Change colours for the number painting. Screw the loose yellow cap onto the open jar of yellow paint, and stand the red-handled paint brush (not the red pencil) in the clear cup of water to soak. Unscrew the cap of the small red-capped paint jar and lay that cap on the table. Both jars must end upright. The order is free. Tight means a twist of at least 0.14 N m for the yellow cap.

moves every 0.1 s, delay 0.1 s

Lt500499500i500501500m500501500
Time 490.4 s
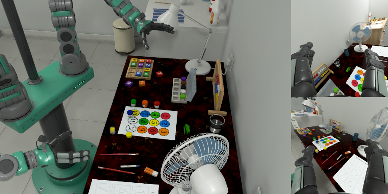C542 R440694405580521557560486421126t500425646i512574647m488574647e345642398 L520660536557508418421532448126t500575645i512426647m488426647e440609611

R500500504503500500500t500506500i500494500m500494500 L503502502501499501500t500494500i500506500m500506500
R501499509508501501500t500512500i500489500m500489500 L510506505502497502500t500488500i500512500m500512500
R503497518518502502500t500511500i500489500m500489500 L521512511504493503500t500489500i500511500m500511500
R504495527528503503500t500509499i500490499m500490499 L532519517507489505500t500490500i500511500m500511500
R504495534535503503500t500507500i500489500m500489500 L540526523509486507500t500493500i500511500m500511500
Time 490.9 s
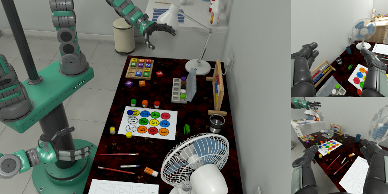C542 R442692412581509558558506418106t500438646i512561647m488561647e344646399 L528665540563515424424531443105t500562646i512440647m488440647e443610611

R504494539539501504500t500506500i500489500m500489500 L543529526510484508500t500495500i500511500m500511500
R505493540541499504500t500506500i500488500m500488500 L543533528511482510500t500495500i500511500m500511500
R505493541541496504500t500506500i500489500m500489500 L541534529512482512500t500494500i500511500m500511500
R506493542541493503500t500507500i500489500m500489500 L537536529512481513500t500492500i500511500m500511500
R506493541540491502500t500508500i500488500m500488500 L534538529512480515500t500491500i500511500m500511500
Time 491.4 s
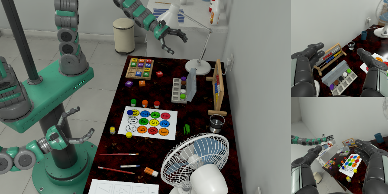C542 R445688433580474554557561445079t500447646i512544647m488544647e341664400 L550682554576539448436531430079t500552646i512456647m488456647e454612608

R506494542540488502500t500509500i500488500m500488500e521540499 L527543524512479517500t500491500i500512500m500512500
R505493542539485501500t500509500i500488500m500488500 L522544520512479519500t500491500i500510500m500510500
R506494541538483501500t500509500i500495500m500495500 L512543512512480521500t500492500i500505500m500505500
R507494542537481500500t500509500i500495500m500495500 L501545503511481524500t500491500i500504500m500504500
R507493542536479498500t500512500 L490543492510483525500i500501500m500501500
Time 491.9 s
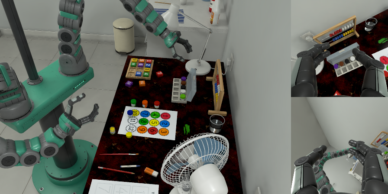C542 R447684452570444544561579503055t500460646i512531647m488531647e351681400 L559702564570568479449526418055t500540646i512468647m488468647e464612593

R507494542534477497500t500503499i500496499m500496499 L480541481508485525500t500492498i500509498m500509498e523508463
R507491538530479497500t500514497i500488497m500488497e550537520 L472537472506488525500t500497500i500501500m500501500e521510467
R508490531523482497500t500504500i500499500m500499500e540529522 L466533467505491524500t500495499i500503499m500503499e520511469
R508490522515488497500t500510498i500494499m500494499e530515518 L463527461504494523500t500498500i500497500m500497500
R506492513507494498500t500498501i500505501m500505501e520503510 L462521459502496522500i500498500m500498500
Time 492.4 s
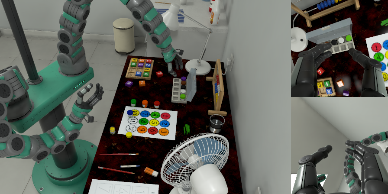C542 R451679471553421531552559562034t500473645i512524646m488524646e378701410 L544723550535594499458515411042t500531645i512472646m488472646e477617574

R503495505 L459519458501497521500
R501498502501500500500i500505501m500505501 L459516458501499519500
R500500500 L462517460500500517500
L467520466500500515500
L477526477500500510500
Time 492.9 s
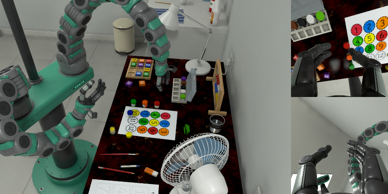C542 R452677472552420529551557564040t500471645i512528647m488528647e380701411 L524732531505600500457502410043t500531645i512471646m488471646e482623561

L488534487500500505500
L496534496
L499525498499500501500
L500513500
hold
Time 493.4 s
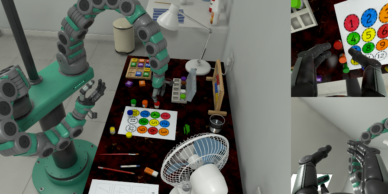C542 R452677472552420529551557564040t500471645i512528647m488528647e380701411 L521746527500600500457500410044t500531645i512471646m488471646e487631556

hold
hold
L500501500
L499504501
L498508502
L498514503
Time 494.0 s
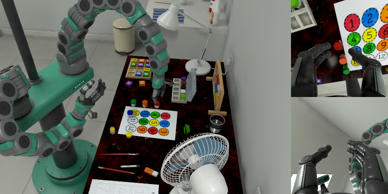C542 R452677472552420529551557564040t500471645i512528647m488528647e380701411 L520747527500600500457500410044t500531645i512471646m488471646e487632556

L498519502
L498520502
L498517502
L499512501
L500507500
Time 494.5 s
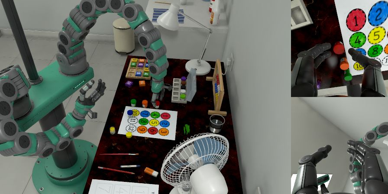C542 R452677472552420529551557564040t500471645i512528647m488528647e380701411 L519756529499600500457500410044t500531645i512471646m488471646e490637555

hold
hold
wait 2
Lt500498500i500502500m500502500
Lt500492500i500508500m500508500
Lt500489500i500511500m500511500
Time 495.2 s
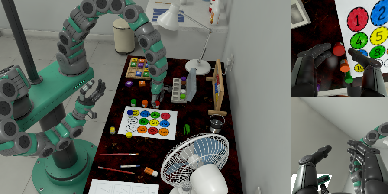C542 R452677472552420529551557564040t500471645i512528647m488528647e380701411 L520757529500600500457500410039t500529645i512473646m488473646e490638555

Lt500492500i500507500m500507500
Lt500493498i500506499m500506499
Lt500482493i500513495m500514495
Lt500472486i500522491m500522491
Lt500472485i500523490m500524490
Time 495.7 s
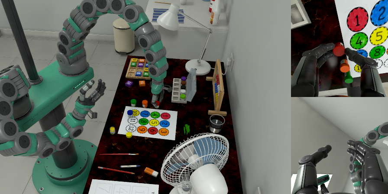C542 R452677472552420529551557564040t500471645i512528647m488528647e380701411 L520757528500600500457500410022t500520644i512481646m488480646e490638555

Lt500472486i500523491m500525490
hold
hold
L500497500
L499492500e497495505
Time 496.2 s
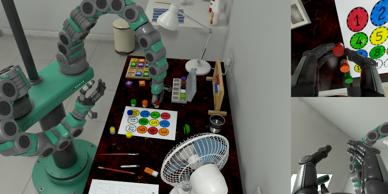C542 R452677472552420529551557564040t500471645i512528647m488528647e380701411 L520757529500600500457500410021t500518643i512481646m488480646e490637555

L496481502e492487509
L492471503e487479511
L487461500500500501500e482473512
L483455495499500503500e481471512
L481452485497501506500
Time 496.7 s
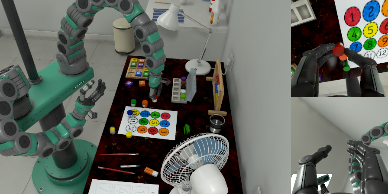C542 R452677472552420529551557564040t500471645i512528647m488528647e380701411 L515741528500600499457499410021t500518643i512481646m488480646e482626560

L478454478496502508500
L477455472495502509500
L476455470495502510500
L477456469494502510500
L477456468494502510500
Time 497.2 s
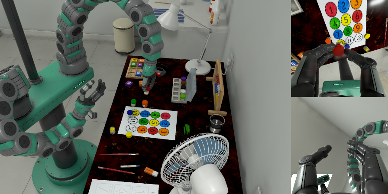C542 R452677472552420529551557564040t500471645i512528647m488528647e380701411 L503717515486598490455485412021t500518643i512481646m488480646e475616561

L477455468494502510500
L477455469495503510500
L477455469495503509500
L477455468494502509500
L476456468494502510500
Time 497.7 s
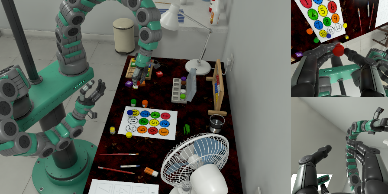C542 R452677472552420529551557564040t500471645i512528647m488528647e380701411 L491694499471594482456470416021t500518643i512481646m488480646e471609556

L476456468494502510500t500474488i500524490m500526489
L477456468494502509500
L477455469494502509500
L477456469494502510500
L476458469495502510500
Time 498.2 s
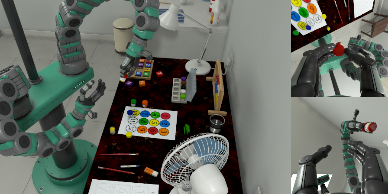C542 R452677472552420529551557564040t500471645i512528647m488528647e380701411 L480673485458587475458456420021t500519644i512482646m488481646e469605550

L475466474496502508500
L473476482496502506500
L472490492497501504500
L473501500498501503500e493499514
L479506504e495501514
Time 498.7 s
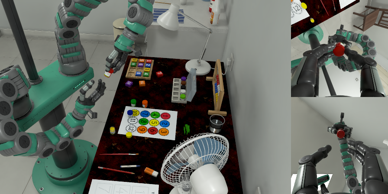C542 R452677472552420529551557564040t500471645i512528647m488528647e380701411 L465661476448580471461447424021t500519644i512482646m488481646e464603547

L486505504500500501500
L494502502
L498501501
hold
hold
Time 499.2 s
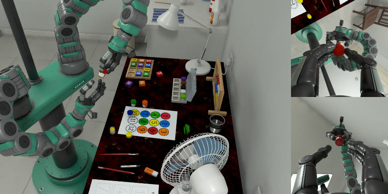C542 R452677472552420529551557564040t500471645i512528647m488528647e380701411 L462662477448580470462447424021t500519644i512482646m488481646e463603550

R503497501510484506500e507492500
R507493502520468512500e510488502
R509490503527458515500
R508489503529455517500e521479504
R507490504530455517500e514484504
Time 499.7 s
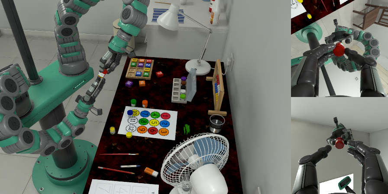C542 R455674473552420530499535594040t500471645i512528647m488528647e386694411 L462662477448580471462447424021t500519644i512482646m488481646e463603550

R507490503529457517500e507491505
R506493503527459515500e496501504
R505494502525463514500e491506504
R503496501518473510500e493505503
R502498501510484506500
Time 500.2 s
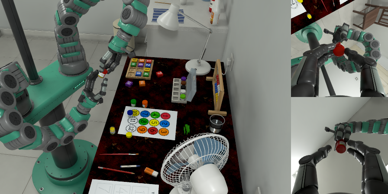C542 R458670474552420529436486576040t500471645i512528647m488528647e386693414 L462662477448580471462447424021t500519644i512482646m488481646e463603550

R501499500504493503500
hold
hold
R500501500500500500500
Rt500501500i500498500m500498500
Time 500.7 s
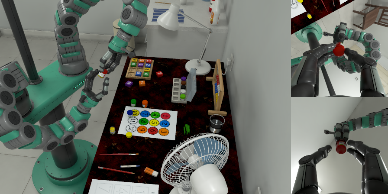C542 R458670474552420529432482571040t500471645i512528647m488528647e386692414 L462662477448580470462447424021t500519644i512482646m488481646e463603550

R500500501t500507500i500493500m500493500
Rt500512500i500488500m500488500
Rt500509500i500492500m500492500 Lt500473487i500522491
Rt500507498i500494498m500494498
Rt500514494i500489496m500488496
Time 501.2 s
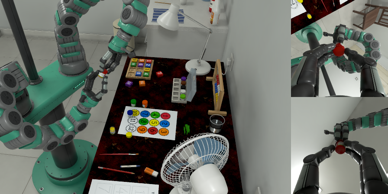C542 R458670474552420529432482571021t500481645i512518647m488520647e386692414 L462662477448580470462447424021t500519644i512482646m488481646e463603550

Rt500519490i500485493m500483493
Rt500518492i500486495
Rt500520491i500484494m500480492
Rt500522489i500482493m500478491
Rt500525487i500480492m500475490
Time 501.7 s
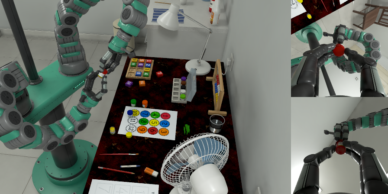C542 R458669474552420530432482571016t500484644i512515645m488518646e386692414 L462662477448580470462447424021t500519644i512482646m488481646e463603550

Rt500526486i500479491m500474489
R500501499497505498500
R500501499493511496500
R500500499491514495500
R500500499491515495500e497501500
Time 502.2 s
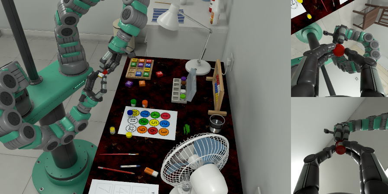C542 R458670474552420530438488578015t500484644i512515645m488518646e385693414 L462662477448580470461447425021t500519644i512482646m488481646e463603550

R500500499490515495500e503496499
R500500499490516495500e502497499
R500500498490516494500e497502500
R500501498490516494500e494506500
R500501499490516494500i500477489m500477489e498502500
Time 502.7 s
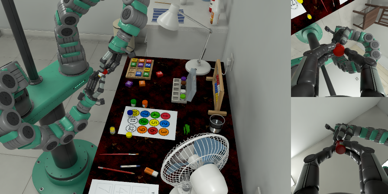C542 R458669474552420530462510592015t500484644i512516646m488516646e384693414 L462662477448580470461447425021t500519644i512482646m488481646e463603550

R500500499490516494500e503497499
R500500499490516494500e502498499
R500500499490515495500
R500500499493511496500
hold
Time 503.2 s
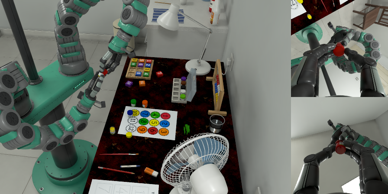C542 R458669474552420530486527595015t500484644i512516646m488516646e384693414 L462662477448580471461447425021t500520644i512482646m488481646e463603550

hold
R500500499490517494500e502499500
R500500499479534488500e500501500
R500500500473543484500e500500500
R500500500472543484500e501499500
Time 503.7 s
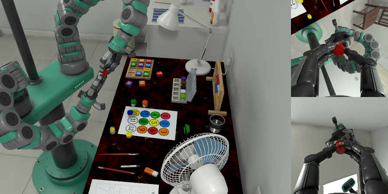C542 R457669474552420529527548583015t500484644i512516646m488516646e384693414 L462662477448580471461447424021t500520644i512482646m488481646e463603550

R500500500472543484500e501499500
R500500500472544484500e500500500
R500501500472544484500e498503501
R500501500472544484500e499502500
R501500500472543484500e502499500
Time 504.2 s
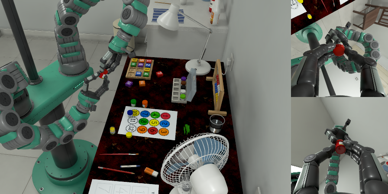C542 R457669474553420529581557511015t500484644i512515646m488516646e384693414 L462662477448580470461447424021t500520644i512482646m488481646e463603550

R501500500471543484500e501499500
R501501500471543484500e501500500
R501501500472544484500e500502500
R501501500472544484500e500502501
R501500499472544484500e501500500
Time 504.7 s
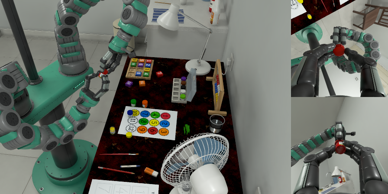C542 R457669475552420530568519429015t500484644i512515646m488516646e384693414 L462662477448580470462447424021t500520644i512482646m488481646e463603550

R501500499472543484500e501500500
R501501499472543484500e501500500
R502501499472543484500e500502501
R502500499474541485500e501501501
R501500499483527490500e500501501
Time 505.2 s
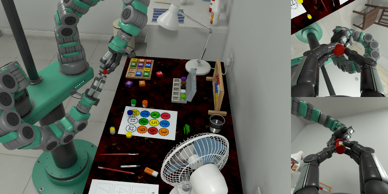C542 R458670475552420530501465406015t500484644i512516646m488516646e385693414 L462662477448580470462447424021t500520644i512482646m488481646e463603550

R501500499493512496500
hold
hold
Rt500508496i500499498m500499498
Rt500482500i500516502m500512500
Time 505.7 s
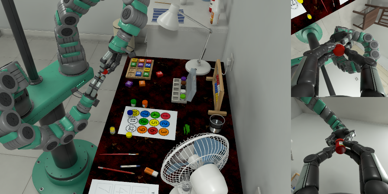C542 R458670475552420530490459409016t500484643i512516646m488517646e385693414 L462662477448580470462447424021t500520644i512482646m488481646e463603550

Rt500483499i500523504m500511498 Lm500525488
Rt500482499i500523503m500512498
Rt500490501i500523501m500510501
Rt500498502i500524499m500505502
Rt500502502i500524497
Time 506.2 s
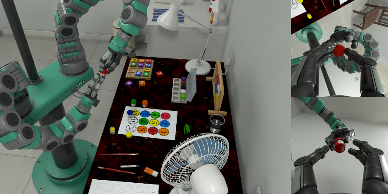C542 R458670475553420530490459409057t500464643i512545649m488531645e384694414 L462662477448580470462447424021t500520644i512482646m488481646e463603550

Ri500523495m500499501
Rt500502501i500519495
Ri500514497
Ri500510498
Ri500508498
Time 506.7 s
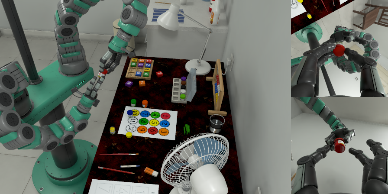C542 R458670475552420530490460409070t500467645i512577644m488531647e384694414 L462662477448580471462447424021t500520644i512482646m488481646e463603550

Ri500509497
Ri500509496 L502497501
Ri500507497 L505493503
Ri500504498 L511491507499502499500
L517493510498504497500
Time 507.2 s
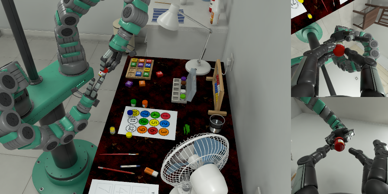C542 R458670475552420530490460409076t500468645i512589639m488531647e384694414 L464660478448580471461447425021t500520644i512482646m488481646e464602550

L524507515496510493500
R500501500 L527523521495515489500
R504505502499498502500 L531535525494519487500
R510511505497495505500 L532540526494522485500
R519522510493492509500 L533543526494523485500
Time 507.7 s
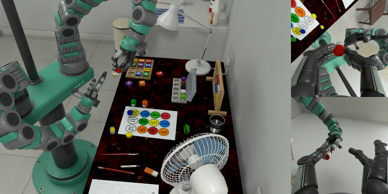C542 R459671475553421531492459409076t500468645i512589639m488531647e385693414 L476670488454585475437449441021t500520644i512482646m488481646e467604552

R526531514490489512500 L534542526494523485500
R532537517489487515500e528479502 L534543527495524485500
R535540518488487517500e531476505 L533543526496524485500
R535540519488488518500e532477508 L533543526497524486500
R535540518487488519500 L534543526497524486500
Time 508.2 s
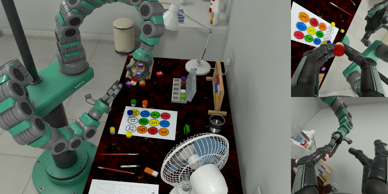C542 R476691484560445558525444421076t500468645i512589639m488531647e400683415 L496694502469594484407467482021t500520644i512482646m488481646e474612557

R535540518487489520500 L533544526498525487500
R536540519487490520500 L533544526498526487500
R536539519488491520500 L533543526500526488500
R536539520487491521500 L533544526500526488500
R536540519487492522500 L533544526501526489500
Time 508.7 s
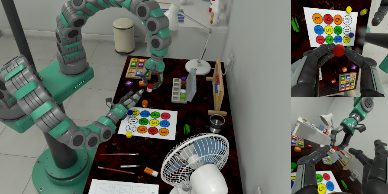C542 R494712494559481578558443442076t500468645i512589639m488531647e420674425 L513717516484598492405486527021t500520644i512482646m488481646e481622559

R536540520487493522500 L533543526501525489500e513524507
R536541519486494521500 L532543525502524489500
R536540520486495521500 L529544522503523490500
R536540519486496521500 L521543517503517493500
R534541520486497520500 L513541511501511495500
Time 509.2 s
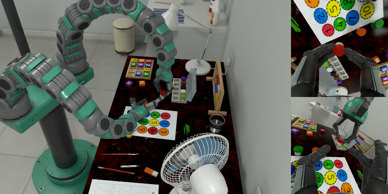C542 R512734504548519586583458463076t500468645i512589639m488531647e442669442 L529740528498600500422498563021t500520644i512482646m488481646e489635561

R530537521488498516500 L506538505500505497500
R525534522491499511500 L502535502
R518532523495501507500 L501528500
R514527523 L500520500
R511524524 L499512499
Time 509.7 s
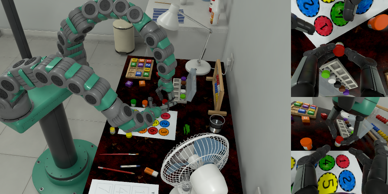C542 R524750514540537584591470471076t500468645i512589639m488531647e455674455 L531755529500600500425500566021t500520644i512482646m488481646e493643560

R510522523 L499507499
R509518521
R508514521
R507511517 L500503499
R506510512
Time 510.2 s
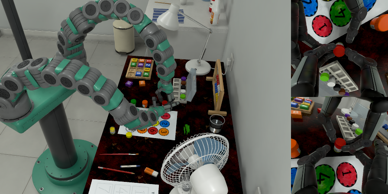C542 R528759525540537584590470470076t500468645i512589639m488532647e460683465 L530757529500600500425500566020t500520644i512483645m488482645e494645559

R504507506
R502505503
hold
R500501501
hold
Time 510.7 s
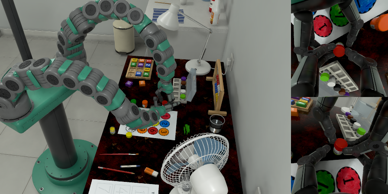C542 R530762528541537583590470469076t500468645i512589639m488532647e462686468 L530757529500600500425500566020t500520644i512483645m488482645e494645559

hold
Rt500510500m500491500
Rt500512500m500486500
Rm500488500
hold
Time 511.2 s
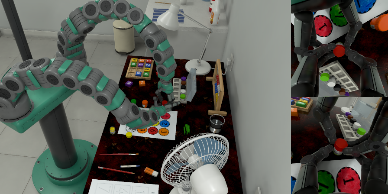C542 R530762528541537583590470469060t500478646i512589639m488521647e462686468 L530757529500600500425500566020t500520644i512483645m488482645e494645559

Rt500502500
Rt500504499
Rt500506498
Rt500507498
Rt500506498
hold
